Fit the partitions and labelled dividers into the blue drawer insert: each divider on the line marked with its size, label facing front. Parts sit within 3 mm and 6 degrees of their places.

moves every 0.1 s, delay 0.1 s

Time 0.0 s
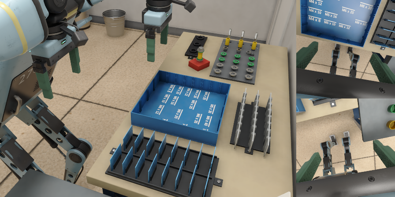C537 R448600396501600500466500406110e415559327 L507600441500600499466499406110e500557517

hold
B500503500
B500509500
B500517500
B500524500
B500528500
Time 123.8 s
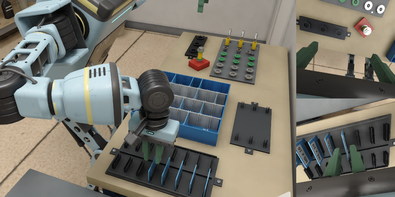C537 R504642372500600500406500534020e427586366 L557600540500600500466500406110e541565613

R500503500
R501509500
R501514501
R500515501
R500512500
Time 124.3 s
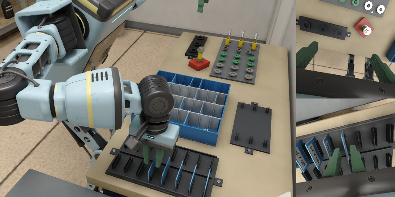C537 R505647373500600500406500535020e428588366 L557600540500600500466500406110e541565613

R500508500
R500504500
hold
hold
R500500500500501500480
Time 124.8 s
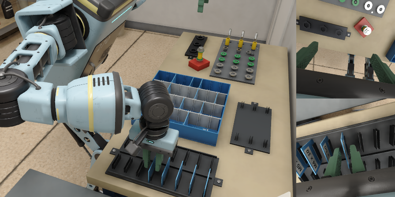C537 R505649373500600500406500535020e428588366 L557600540500600500466500406110e541565613

hold
hold
hold
R500497500
R500488500
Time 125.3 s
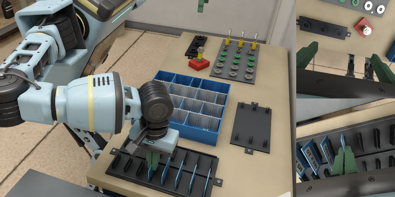C537 R505649372500600500406500535001e428588366 L557600540500600500466500406110e541565613

R500476501
R502463502
R507461507
R517472518e519488501
R526486529e528488501
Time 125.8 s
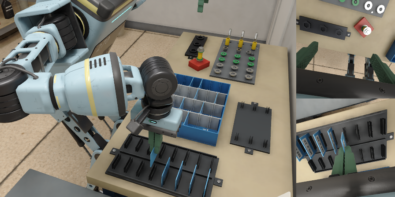C537 R508633376500600500406500535001e431584366 L557600540500600500466500406110e541565613

R532495536e536488503
R535499538
R535500539500499500500
R535500540
R535500539500500499500
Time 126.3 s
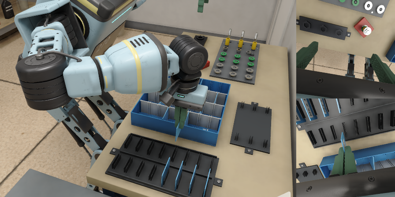C537 R526631397500600500406500534001e454579370 L557600540500600500466500406110e541565612

R536500539e544493517
R535500539e543492520
R535502539e541494522
R535506539
R531509535
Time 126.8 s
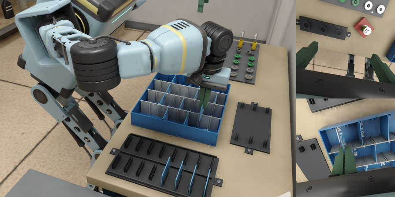C537 R546633419500600500406500535001e478576382 L557600540500600500466500406110e541565613

R523507526
R515504516
R506501507
hold
hold
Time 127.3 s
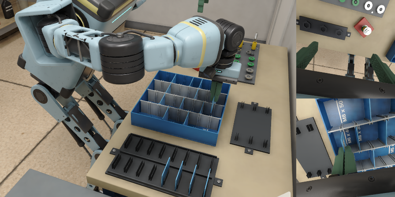C537 R553635428500600501406500535001e486577388 L557600540500600500466500406110e541565612

hold
R501503499
R501507498
R500511499
R499514499
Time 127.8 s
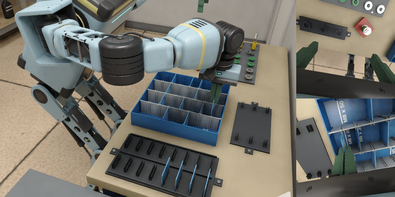C537 R553638427500600501406500535001e486579387 L557600540500600500466500406110e541565613

R499519500
R500523500
R500521500
R500516500
R500511500
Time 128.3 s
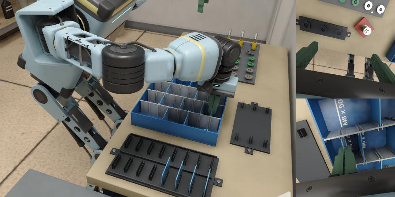C537 R553648427500600501406500535001e487584387 L557600540500600500466500406110e541565613

R500507500
hold
R500502500
hold
hold
R500500500
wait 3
R500500500500500500519
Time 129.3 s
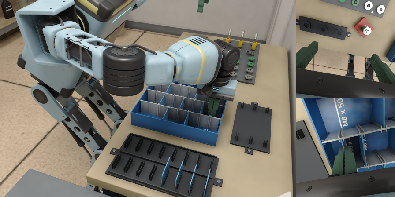C537 R553649427500600501406500535001e487585387 L557600540500600500466500406110e541565613

R500501500
hold
hold
R500497500
R500490500
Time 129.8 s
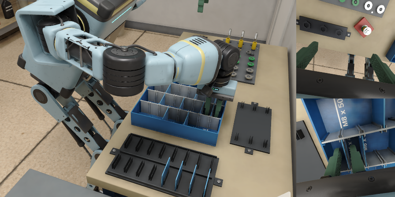C537 R553650427500600501406500535020e487584387 L557600540500600500466500406110e541565613

R499481499
R497474495
R492475488
R483486476
R476495466
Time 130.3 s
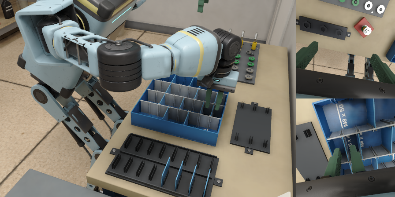C537 R550639423501600500406500535020e481580383 L557600540500600500466500406110e541565613

R473499461
R472500461e464501479
R472500460e463501481
R472500460e464502484
R472500460e464503487
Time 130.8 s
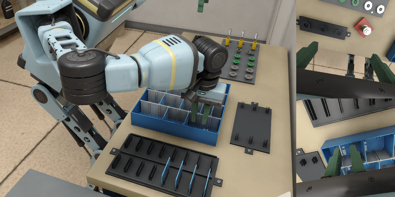C537 R535638401501600500406501535020e461581372 L557600540500600500466500406110e541565613

R472500460e463503489
R471500460
R471502461
R473506461
R476510465500500501500
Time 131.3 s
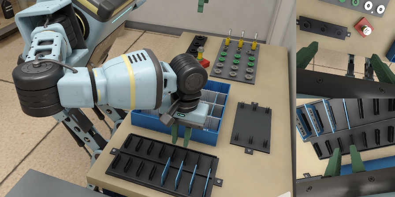C537 R521638381501600500406501535020e445583367 L557600540500600500466500406110e541565613

R482508474
R489505485
R495502494
hold
hold
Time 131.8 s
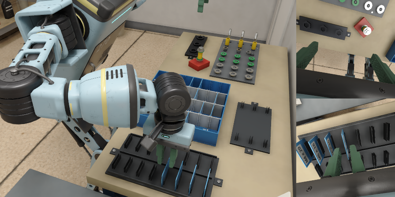C537 R513642369500600500406500535020e435586366 L557600540500600500466500406110e541565613

R501506500
R501513500
R500516500
R500515500
R500510500
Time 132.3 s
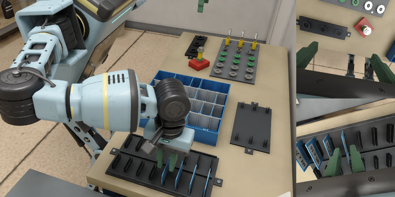C537 R513647369500600500406500535020e436587366 L557600540500600500466500406110e541565612

R500505500
hold
hold
R500500500500500500480
hold
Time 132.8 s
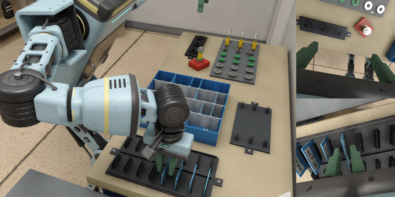C537 R513649369500600500406500535020e436588366 L557600540500600500466500406110e541565612

hold
hold
R500499500
R500492500
R501483500e500493500
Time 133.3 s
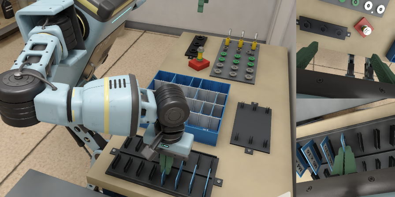C537 R513649369500600500406500535001e436588366 L557600540500600500466500406110e541565612

R501470501e500490500
R503462503e502488502
R509467511
R517478520
R524489529
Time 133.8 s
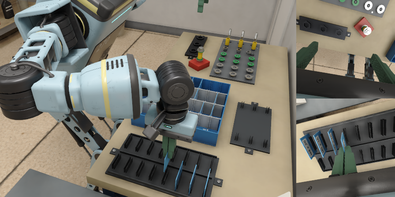C537 R516633373500600500406500535001e440582367 L557600540500600500466500406110e541565613

R529497535
R531501538
R531501538e535491510
R531500537
R531500537500500499500
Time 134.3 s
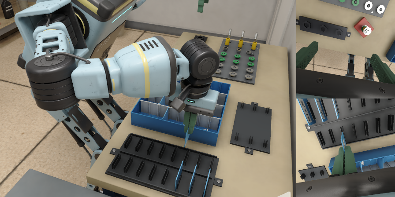C537 R532632392500600500406500535001e459578372 L557600540500600500466500406110e541565613

R530506537
R529510534
R522509526
R514504517
R506501508
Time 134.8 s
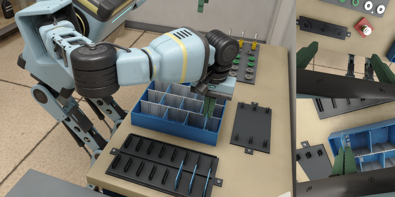C537 R545635409500600500406500535001e474579379 L557600540500600500466500406110e541565613

R502500503
hold
hold
R500502499
R500505499
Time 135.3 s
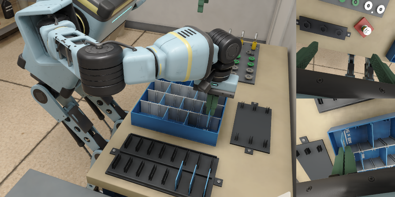C537 R547635411500600500406500535001e476579380 L557600540500600500466500406110e541565613

R500510499
R500514499
R499519500
R500524500
R500522500e501505500
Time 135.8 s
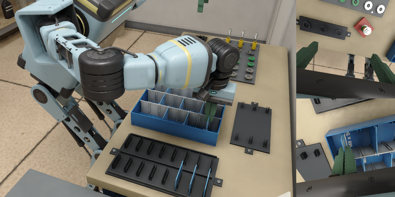C537 R547643411500600501406500535001e476582379 L557600540500600500466500406110e541565613

R500517500
R500510500
R500507500
hold
hold
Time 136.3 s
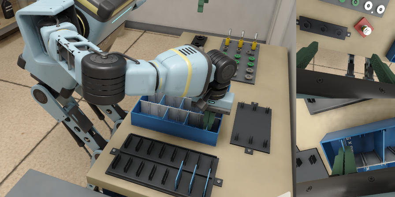C537 R547649411500600501406500535001e476585379 L557600540500600500466500406110e541565613

R500501500500500500519
hold
hold
hold
R500498500
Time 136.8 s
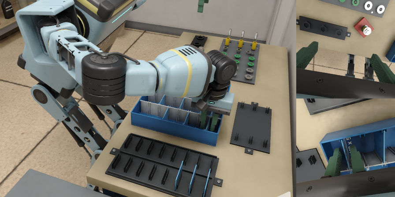C537 R547650411500600501406500535020e476585379 L557600540500600500466500406110e541565612

R500491500
R500482499
R498475495
R494474489
R486483476
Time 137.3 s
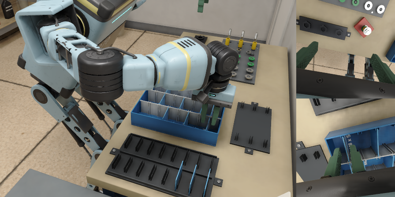C537 R546640409501600500406501535020e474581378 L557600540500600500466500406110e541565612

R479494464
R475499458
R474500456
R474500456e468501487
R475501456e470501491
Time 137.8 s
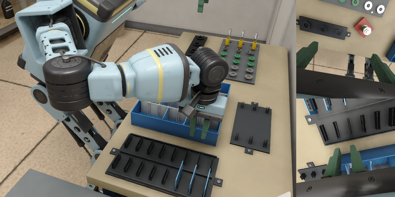C537 R533638386501600500406500535020e457582370 L557600540500600500466500406110e541565613

R475505456e471504491
R475510459500500501500e474506493
R481509468
R488505479
R495502490
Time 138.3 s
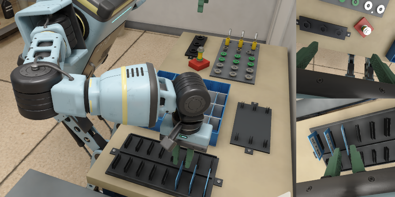C537 R522642368500600501406500535020e445584367 L557600540500600500466500406110e541565613

R499501497
hold
hold
R500506500
R500513500
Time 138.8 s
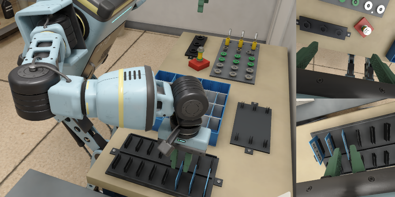C537 R522642366500600500406500535020e444585367 L557600540500600500466500406110e541565613

R499516500
R500515501
R500510501
R500505500
hold
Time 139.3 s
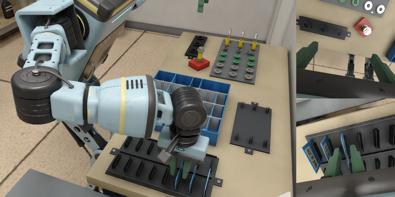C537 R522649366500600500406500535020e444587367 L557600540500600500466500406110e541565613

hold
R500500500500500500480
hold
hold
hold
R500499500
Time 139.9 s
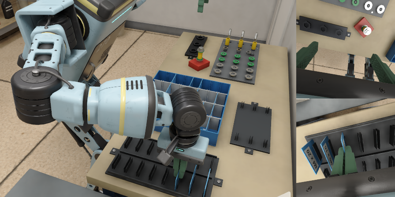C537 R521649366500600500406500535001e444587367 L557600540500600500466500406110e541565613

R500491500
R500481501
R500468502
R501459506
R502467519e503487502
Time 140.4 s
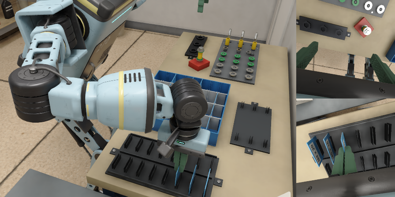C537 R521639367500600500406500535001e444584367 L557600540500600500466500406110e541565613

R504482533e506490502
R506492543e509494502
R507497549e513496503
R506500551e516495504
R506501552e519495505
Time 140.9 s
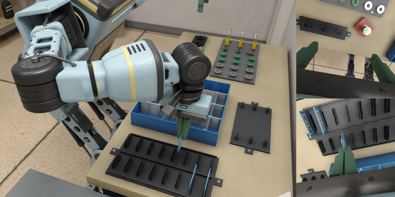C537 R524631388500600500406500535001e450580369 L557600540500600500466500406110e541565613

R507499551
R506500551500500500500
R506501552
R506500552e530493513
R507500551e532491516
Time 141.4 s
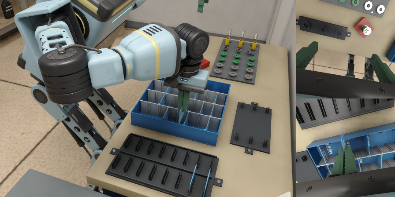C537 R527632417500600500406500535001e465577374 L557600540500600500466500406110e541565612

R507500551e532493517
R506500551e533494520
R506500551e534493524
R507499552500500499500
R507500552
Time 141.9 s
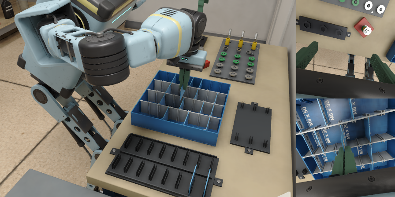C537 R530632445500600500406500535001e483573387 L557600540500600500466500406110e541566612

R506505551
R506509548
R505508537
R503504525
R501502512
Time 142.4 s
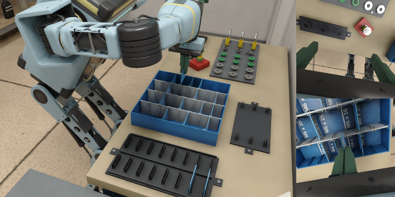C537 R533634470500600500406500535001e498573402 L557600540500600500466500406110e541565612

hold
hold
hold
R499503500
R499507500e500500500
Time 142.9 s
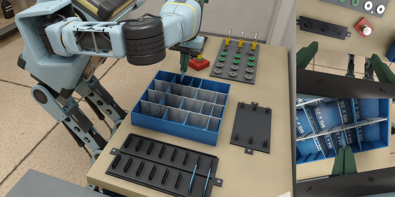C537 R533635471501600500406500535001e498574402 L557600540500600500466500406110e541565612

R499511499
R500514499
R500519500
R500522500
R500521500
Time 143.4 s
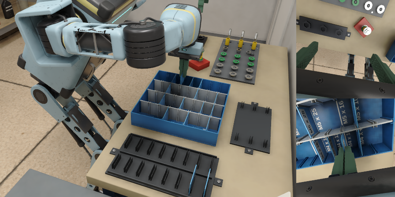C537 R533642471500600500406500535001e499576402 L557600540500600500466500406110e541565612

R500517500
R500511500
R500507500
hold
hold
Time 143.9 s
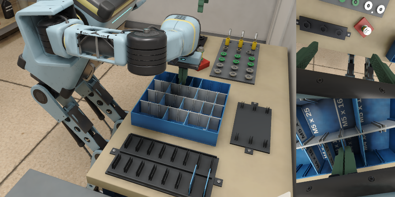C537 R533649471501600500406500535001e500581402 L557600540500600500466500406110e541565612

R500500500
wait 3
R500500500500500500519
R500501500
hold
hold
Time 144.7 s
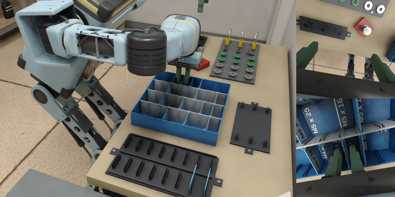C537 R533650471500600500406500535020e500581402 L557600540500600500466500406110e541565612

R500497500
R500489500
R500480498
R500474493
R499476482
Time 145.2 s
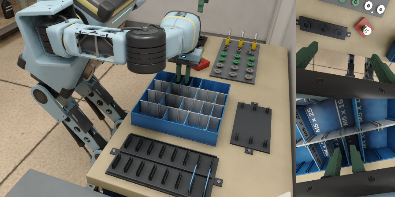C537 R533644471501600500406500535020e498577401 L557600540500600500466500406110e541565612

R499486467
R498496456
R498500451e471500471
R498500449
R498499449
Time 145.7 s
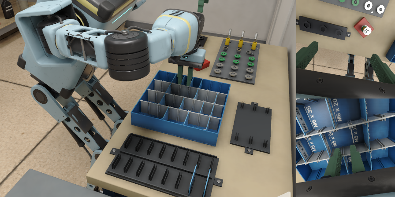C537 R532638449501600500406501535020e484577386 L557600540500600500466500406110e541566612

R498500449500500501500
R498501449
R498500449
R498500449e472503485
R498500449e474500488
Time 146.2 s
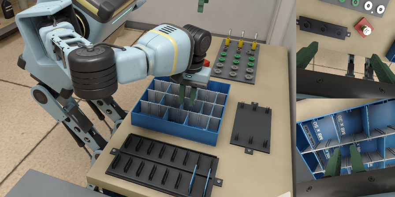C537 R531638421500600501406500535020e467580375 L557600540500600500466500406110e541566612

R499500450
R498500449
R498500449
R498500450
R498500450
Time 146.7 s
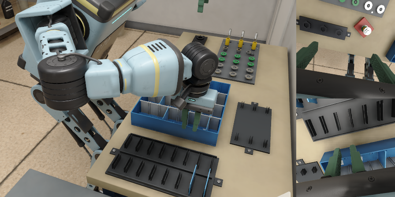C537 R531638393500600501406500535020e456582370 L557600540500600500466500406110e541566612

R499502449e490500498
R499507450
R498509455
R498508466
R499504480
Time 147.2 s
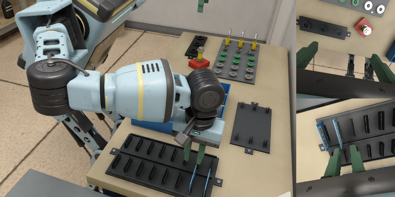C537 R530641367500600500406500535020e452584369 L557600540500600500466500406110e541565612

R500502492
hold
hold
R501506500
R501513500
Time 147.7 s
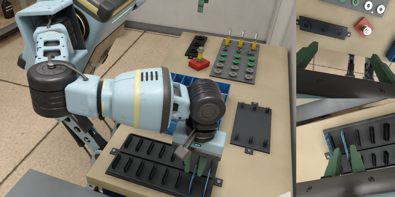C537 R530642363500600500406500535020e453585369 L557600540500600500466500406110e541565612

R500516500
R500514500
R500510500
R500506500
hold
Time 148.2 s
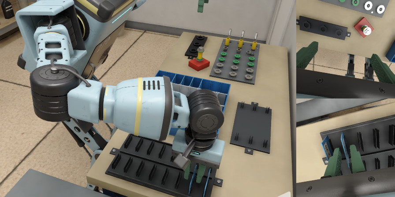C537 R530649363500600500406500535020e453587369 L557600540500600500466500406110e541565612

hold
R500500500500500500480
hold
hold
hold
